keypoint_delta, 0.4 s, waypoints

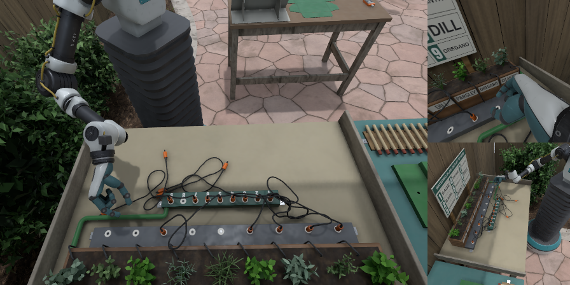R -291 618 202, 60 64 -47, -59 -4 -81, 14, tips 15 26 124, 15 68 125, 7 43 74, -10 40 66, -21 39 60. Base. Camera 758, -4 83 56, 100 4 0

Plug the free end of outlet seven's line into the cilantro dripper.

R539485502478541588502541568t500500500i499500500m500500500r500500499l500500501 B500500500
